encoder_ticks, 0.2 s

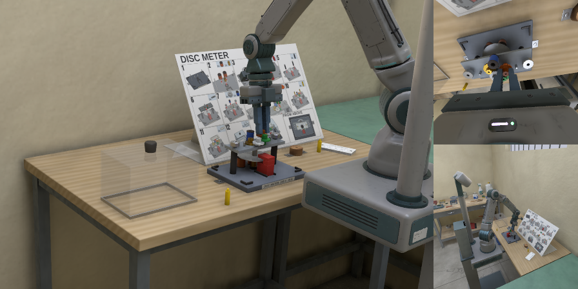R joints -46 24 -33 122 22 51 5, 409 133 126, -20 3 -98, -13 -99 0, 12. Torso joints 556. Base. Camera -815 1323 631, 73 -61 -31, -63 -78 5
1526,2319,1671,3432,2299,2634,2107,12,556,0,0,2048

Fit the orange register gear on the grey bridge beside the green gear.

1526,2319,1671,3432,2299,2634,2107,27,556,0,0,2048
